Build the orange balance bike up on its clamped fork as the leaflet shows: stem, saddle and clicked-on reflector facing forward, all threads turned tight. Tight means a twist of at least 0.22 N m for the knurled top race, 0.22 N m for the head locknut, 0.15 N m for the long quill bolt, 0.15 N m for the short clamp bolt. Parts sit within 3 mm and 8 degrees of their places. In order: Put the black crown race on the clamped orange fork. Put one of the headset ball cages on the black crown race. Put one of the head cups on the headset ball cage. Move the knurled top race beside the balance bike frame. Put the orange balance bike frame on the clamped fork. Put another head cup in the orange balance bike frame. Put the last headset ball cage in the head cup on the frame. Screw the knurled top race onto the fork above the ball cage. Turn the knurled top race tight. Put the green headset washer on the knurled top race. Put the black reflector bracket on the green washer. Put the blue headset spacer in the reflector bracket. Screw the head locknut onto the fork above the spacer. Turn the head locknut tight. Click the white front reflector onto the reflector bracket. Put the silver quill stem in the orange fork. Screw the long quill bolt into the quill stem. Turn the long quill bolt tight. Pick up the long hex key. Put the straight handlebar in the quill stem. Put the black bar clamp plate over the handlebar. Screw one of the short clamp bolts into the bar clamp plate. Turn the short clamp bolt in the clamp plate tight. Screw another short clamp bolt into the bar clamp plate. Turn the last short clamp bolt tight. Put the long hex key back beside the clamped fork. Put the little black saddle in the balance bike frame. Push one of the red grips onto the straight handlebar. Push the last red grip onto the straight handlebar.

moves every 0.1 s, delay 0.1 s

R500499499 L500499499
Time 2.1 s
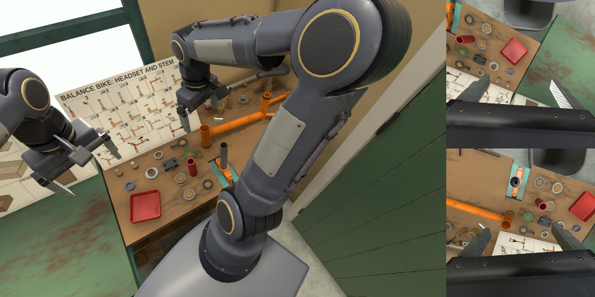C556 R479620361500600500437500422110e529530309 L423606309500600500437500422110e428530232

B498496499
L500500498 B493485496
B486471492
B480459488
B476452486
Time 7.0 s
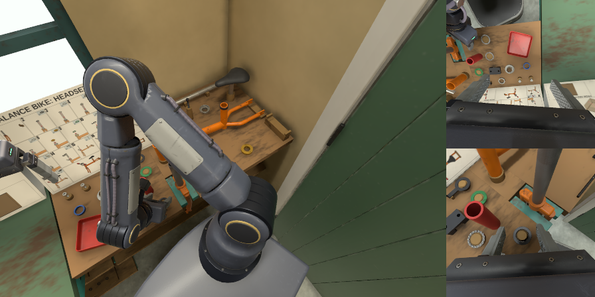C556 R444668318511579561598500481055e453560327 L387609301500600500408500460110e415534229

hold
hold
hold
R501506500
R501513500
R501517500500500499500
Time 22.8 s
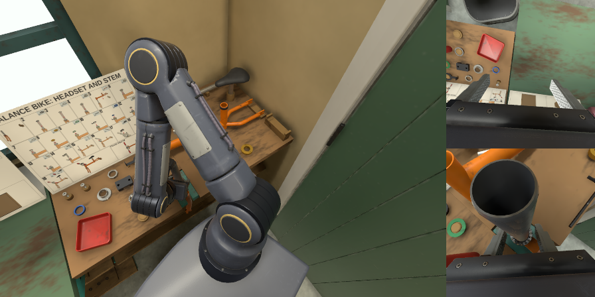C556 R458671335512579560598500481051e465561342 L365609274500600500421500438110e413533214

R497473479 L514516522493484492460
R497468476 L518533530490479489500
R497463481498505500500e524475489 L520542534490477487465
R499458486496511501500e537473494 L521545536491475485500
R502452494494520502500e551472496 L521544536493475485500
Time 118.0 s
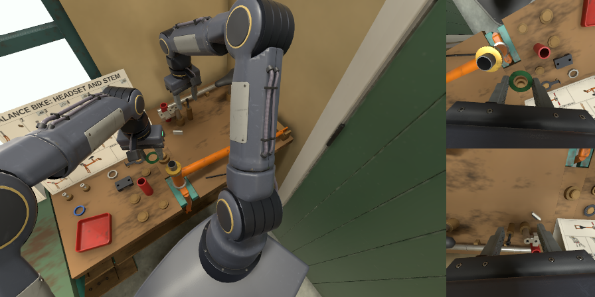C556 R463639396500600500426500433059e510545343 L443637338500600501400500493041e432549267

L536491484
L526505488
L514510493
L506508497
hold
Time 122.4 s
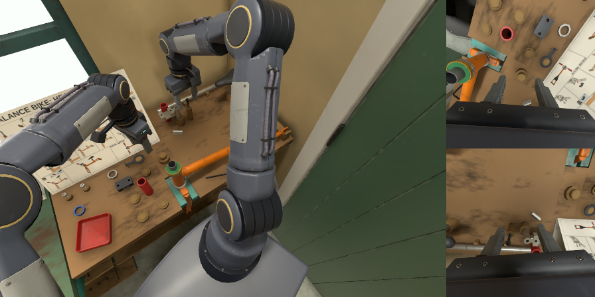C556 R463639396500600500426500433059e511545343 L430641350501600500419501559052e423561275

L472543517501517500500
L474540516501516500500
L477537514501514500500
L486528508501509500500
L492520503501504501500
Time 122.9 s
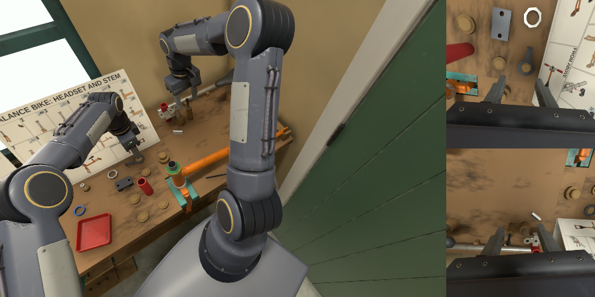C556 R463639396500600500426500433059e511545343 L416662359501600499439501579052e418582285

L497510501501502501500
hold
L501499499
hold
hold
hold
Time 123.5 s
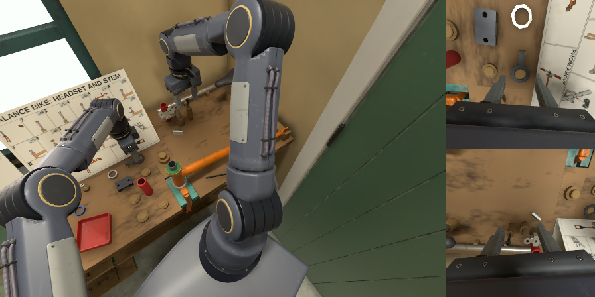C556 R463639396500600500426500433059e511545343 L413669361500600500444500583052e417586286

L501506499
L501513499
L500517498
L500516499
L501515499
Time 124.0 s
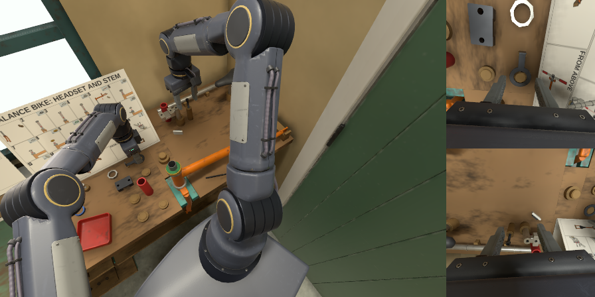C556 R463639396500600500426500433059e511545343 L413675361500600500444500583052e417589287

L501512498
L500506498
hold
L500499499
L500499499500499500480
hold
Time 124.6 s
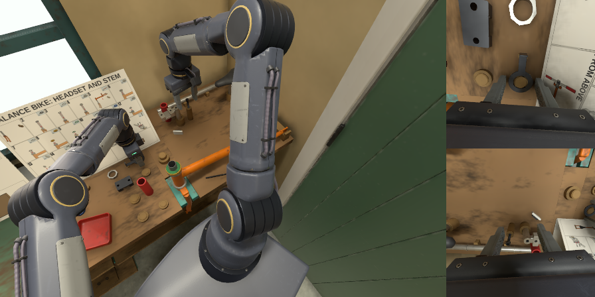C556 R463639396500600500426500433059e511545343 L413679361500600500444500583052e417592288

hold
hold
hold
hold
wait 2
L501489498
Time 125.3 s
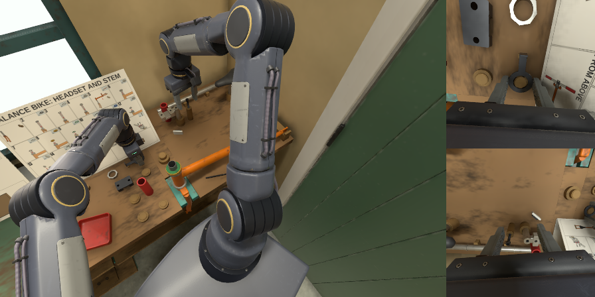C556 R463639396500600500426500433059e511545343 L413679361500600500444500583043e417592288

L503478497
L512468491
L522464484
L528459481
L530458479
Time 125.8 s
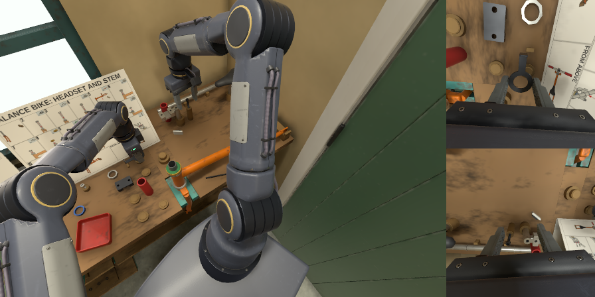C556 R463639396500600500426500433059e511545343 L418668358500600500444500583043e418580284

L531458478
L532458478
L532458478
L533459478500499500500
L534463477
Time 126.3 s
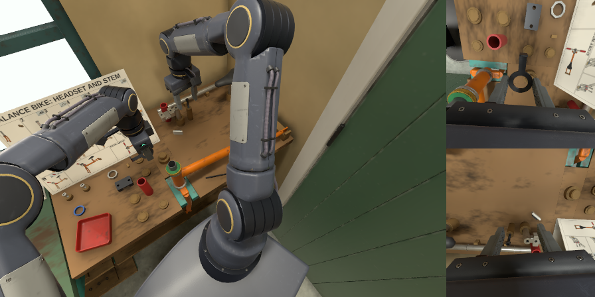C556 R463639396500600500426500433059e511545343 L435645347500600500443500582043e423559274

L536469476
L537483475
L535498476
L524508483
L513510491
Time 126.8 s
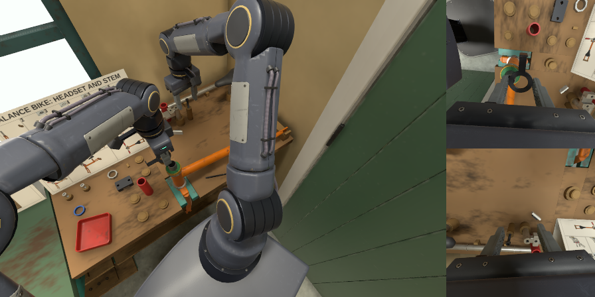C556 R463639396500600500426500433059e510545344 L454633335500600500443499582043e430547265

L504507496
L501502498
hold
hold
L500500499
L500503499
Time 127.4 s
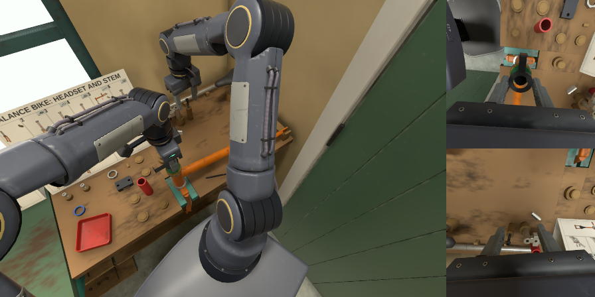C556 R463639396500600500426500433059e510545343 L457636333500600500443500582043e431547265

L501505499499500500500
L501505499
L500504499
L500504498
L500505498
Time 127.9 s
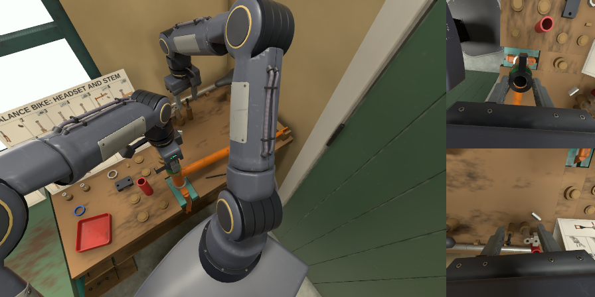C556 R463639396500600500426500433059e510545343 L457639333500600499443501582043e432548266

L500505499
L500505499
L500505499
L500505499
L500504499
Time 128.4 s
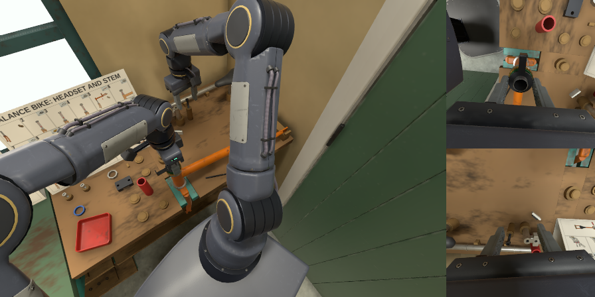C556 R463639396500600500426500433059e510545343 L457642333500600499443501582043e432549267

L500503498
hold
hold
L500499499
hold
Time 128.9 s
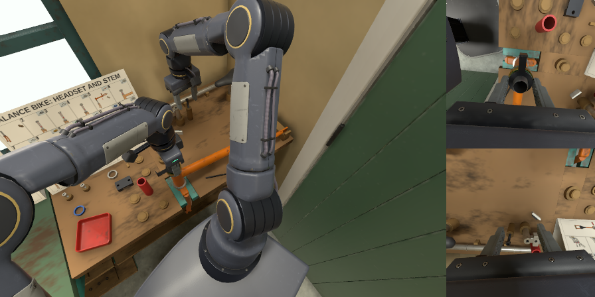C556 R463639396500600500426500433059e510545344 L457643333500600500443500582043e432549268

hold
hold
L500499499501500500512
hold
hold
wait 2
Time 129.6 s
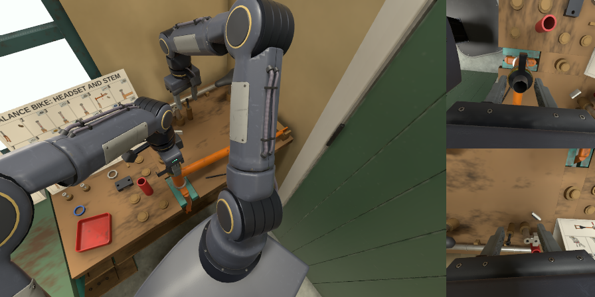C556 R463639396500600500426500433059e510545343 L457643333500600500443500582055e431549267

hold
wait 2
L501489498
L498479497500499500494
L484476494500497500500
L468481491500494500500
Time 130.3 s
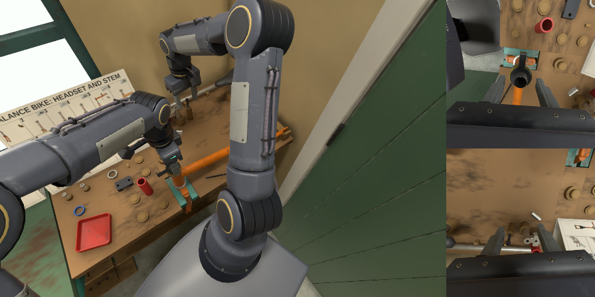C556 R463639396500600500426500433059e510545343 L456637332500600500442500581055e431548266

L454490487500491500500
L446499484500489500500
L442503483500488500500
L442504483500488500500
L443506484500489500500
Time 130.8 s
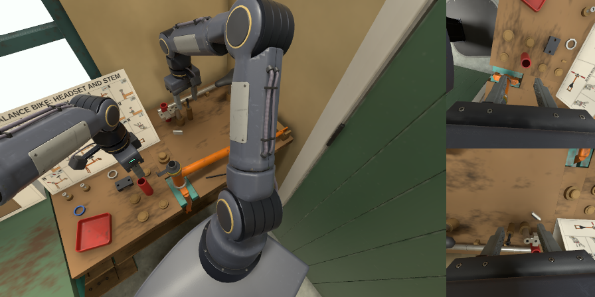C556 R463639396500600500426500433059e510545344 L430635326500600500428500569049e420544256

L445510484500489500500
L447518484500490500500
L450526485500492500500
L454531487500493501500
L455534487500494501500
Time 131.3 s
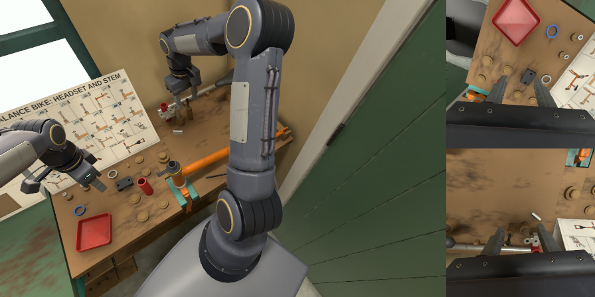C556 R463639397500600500426500433059e511545344 L401645318501600500417501555049e408546251

L455537487500494500500
L456537487500494500500
L458535487500494501500
L464530490501495501500
L475525492
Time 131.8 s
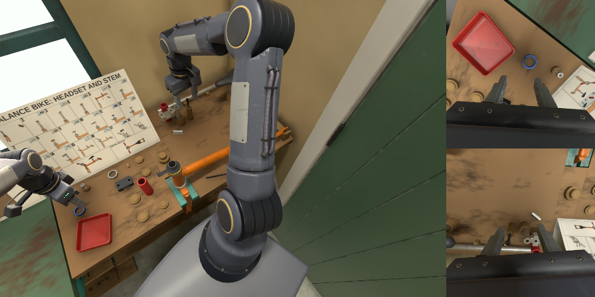C556 R464639397500600500426500433059e511545343 L378664312500600499411501546049e397556253

L487519495501499500500
L496509498
hold
hold
L501506499
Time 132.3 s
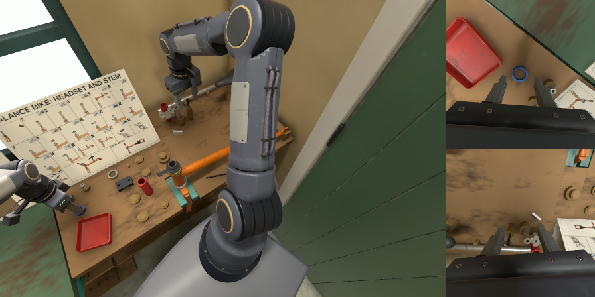C556 R464639397500600500426500433059e511545343 L372671311500600500410500544049e392562254

L501513499
L501517499
L501516499
L501515499
L501512499
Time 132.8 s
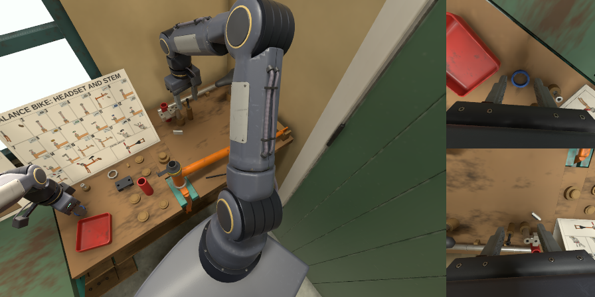C556 R464639397500600500426500433059e511545343 L373678311500600500410500544049e391565256

L501506499
hold
L500499499
L500499499500500500474
hold
hold
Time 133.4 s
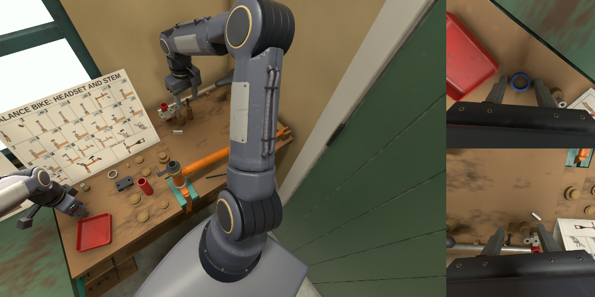C556 R464639397500600500426500433059e511545343 L373681311500600500410500544049e390567257

hold
hold
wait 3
L502489499
L505478500
L518470504
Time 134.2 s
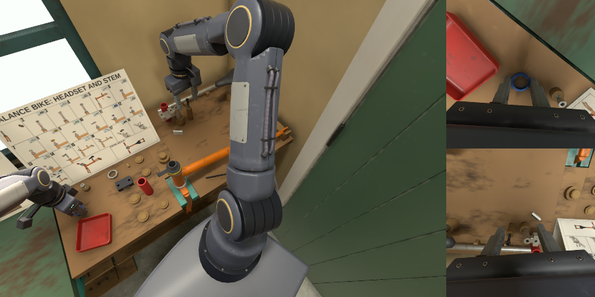C556 R464639396500600500426500433059e511545343 L373679311500600500410500544033e391566257

L532467507
L541465510
L545463511
L546464511
L547465511
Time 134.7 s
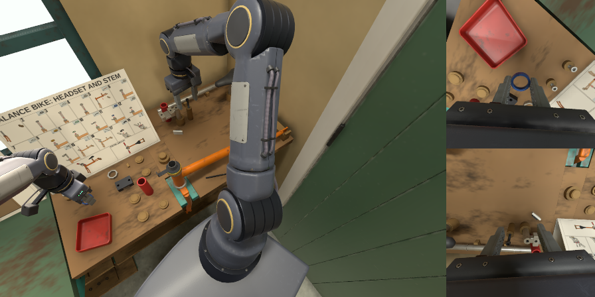C556 R464639397500600500426500433059e511545343 L387664315500600500410500544033e401554255

L547467511
L547467511
L548467511
L547469511
L548470512
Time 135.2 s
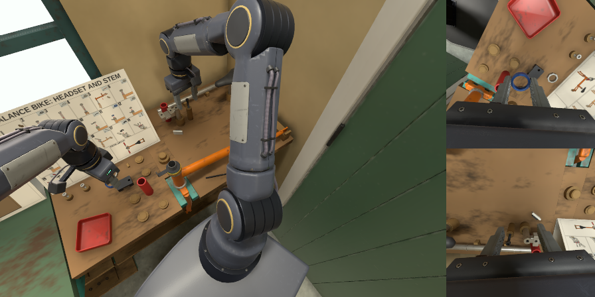C556 R463639397500600500426500433059e511545344 L415644322500600500410500544033e415545254

L549472512
L551479512
L554488513500500500500
L552498512
L547504511
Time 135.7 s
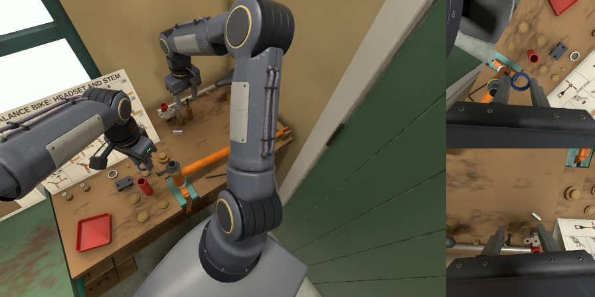C556 R463639397500600500426500433059e510545344 L442631329500600500410500544033e428542258

L531509507
L517510503
L506507500
hold
hold
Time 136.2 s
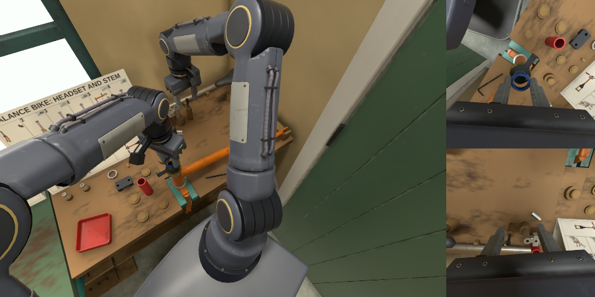C556 R463639396500600500426500433059e510545343 L457635333500600500410500544033e436545264

hold
L500500499
L500502499
L500504499
L500505499
L500505499
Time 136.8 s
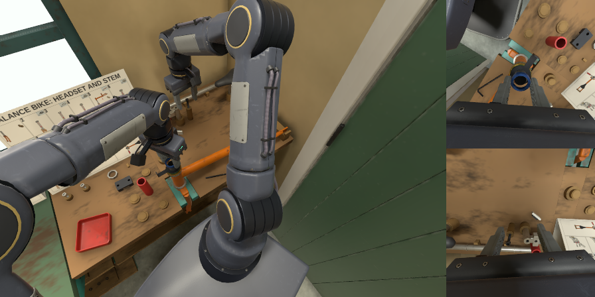C556 R463639396500600500426500433059e510545343 L457637333500600500410500544033e436546264

L500504499
L500504499
L500504499
L500505499
L500504499
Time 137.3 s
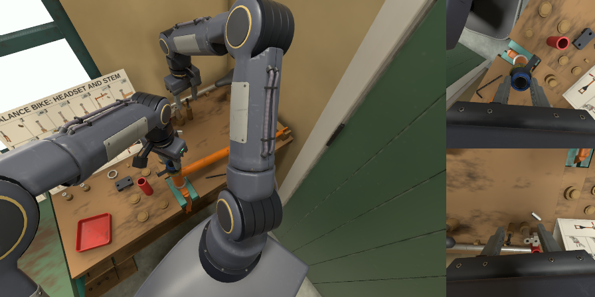C556 R463639397500600500426500433059e510545344 L457639333500600500410500544033e436547265

L500504499
L500504499
L500504499
hold
hold
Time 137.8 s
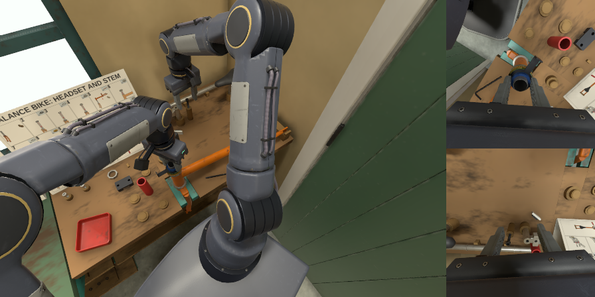C556 R463639397500600500426500433059e510545344 L457642333500600500410500544033e436547266

hold
L500499499500500500512
hold
hold
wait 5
L500489498
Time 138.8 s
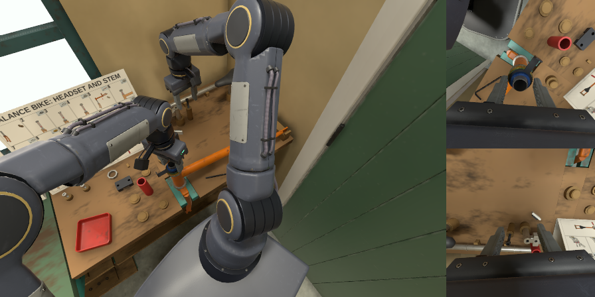C556 R463639396500600500426500433059e510545343 L457642333500600500410500544045e436548266

L497479499500499500503
L485478502500496500500
L470483504500493500500
L456493506500489500500
L449501507500487500500
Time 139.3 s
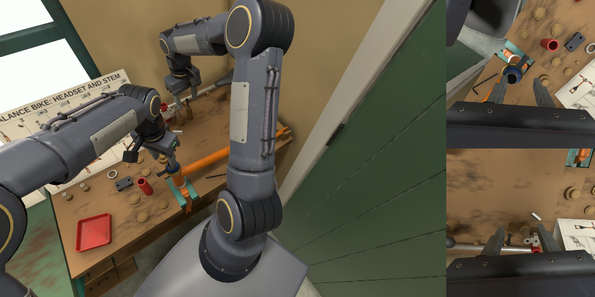C556 R463639396500600500426500433059e510545344 L450634334500600500408500539048e433546264

L446504508500487500500
L445507508500487500500
L448515508500488500500
L453524507500489501500
L457533506501491501500
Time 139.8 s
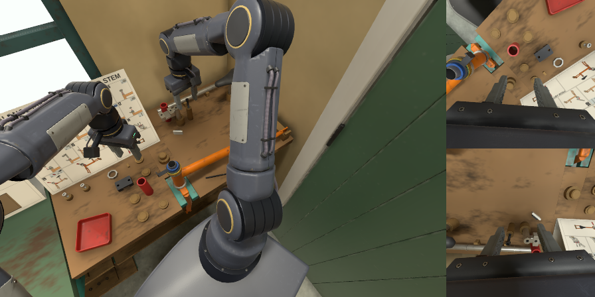C556 R463639396500600500426500433059e511545343 L423638339501600499401501516048e422551266

L461538505501493500500
L463539505501493500500
L463540505500493500500
L466537505500494501500
L470533504501495501500
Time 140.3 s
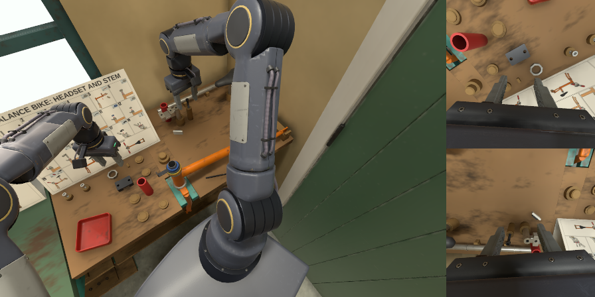C556 R463639396500600500426500433059e511545343 L401658343501600499400501501048e413565274

L481525503501496500500
L490518500
L497510499
hold
hold
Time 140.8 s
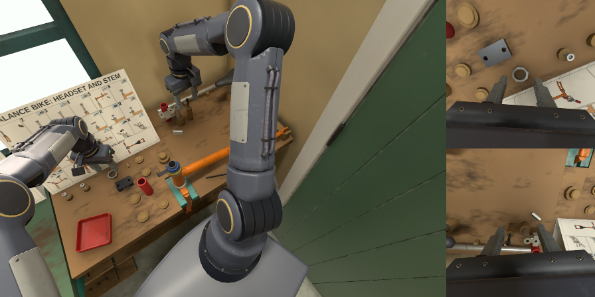C556 R464639396500600500426500433059e511545343 L392671345501600500400501496048e408575277

L500498499
hold
hold
L500506499
L501513499
L501517499
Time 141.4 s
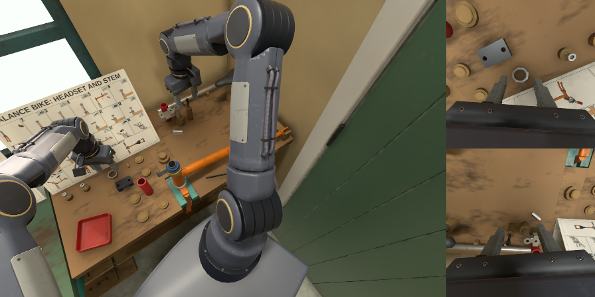C556 R463639396500600500426500433059e511545343 L392673345500600500400500496048e408576278

L500516499
L500514499
L500512499
L500506499
hold
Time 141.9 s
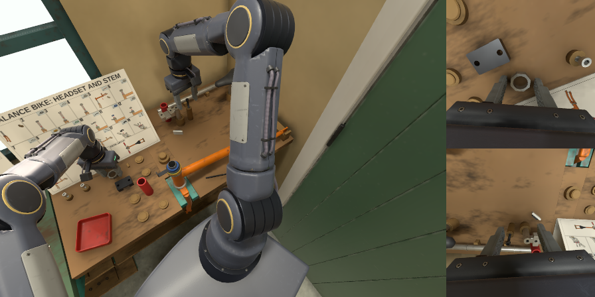C556 R463639396500600500426500433059e511545343 L392681345500600500400500496048e408581280

hold
L501499498500500500475
hold
hold
hold
hold
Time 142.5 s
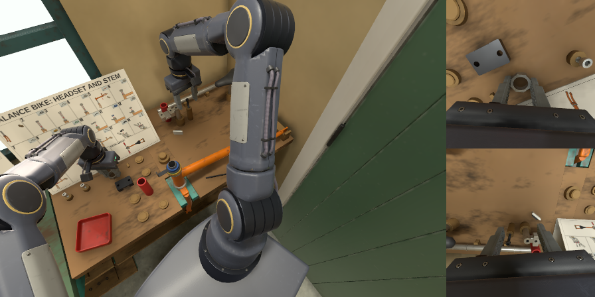C556 R463639396500600500426500433059e511545343 L392681345500600500400500496034e408581280

L500499499
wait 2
L501489499
L504479498
L516470496501499500500
L529468493500497500500
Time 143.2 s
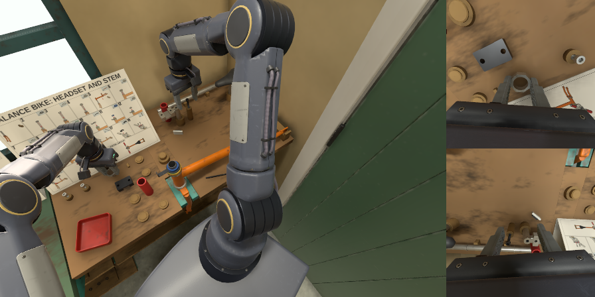C556 R463639396500600500426500433059e511545343 L393675345500600500400500495033e408578279

L537463492500497500500
L540461491500497500500
L540461491500496500500
L542461491499496500500
L543464491499496500500
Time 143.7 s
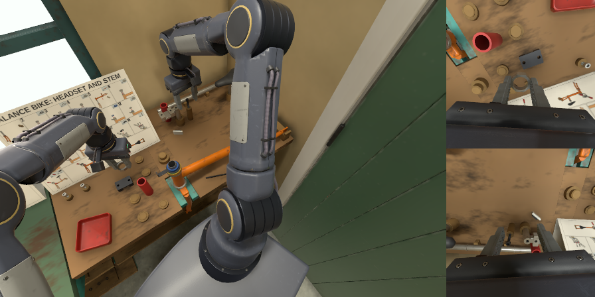C556 R463639396500600500426500433059e511545343 L413655341500600501401500489033e418560273

L545467491500495500500
L546470491500494500500
L548471490500494499500
L549473490500493499500
L548475489500493500500
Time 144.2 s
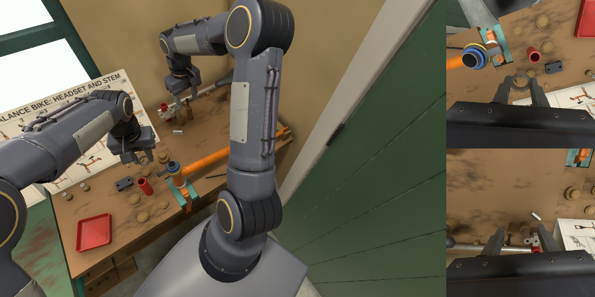C556 R463639396500600500426500433059e510545343 L438639336500600500402500479033e431548266

L545480490500494500500
L538488492500495500500
L525501494
L510511497
L503510498
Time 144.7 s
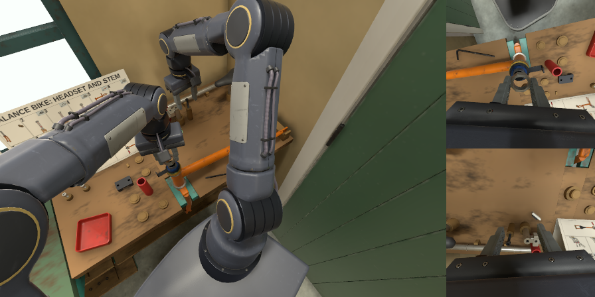C556 R463639397500600500426500433059e510545344 L456634333499600500405500470033e442543262

hold
hold
L500499499500500500500
hold
hold
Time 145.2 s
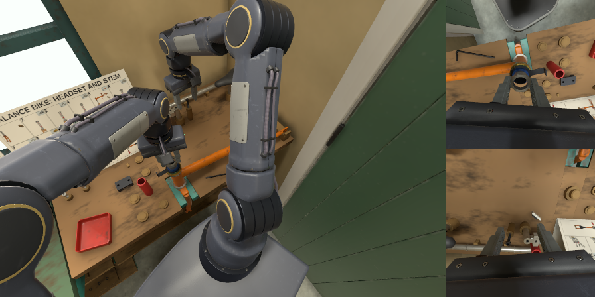C556 R463639396500600500426500433059e510545343 L457635333500600500405500470033e442544263

hold
L500500499
L500502499
L500503499
L500504499
L500504498
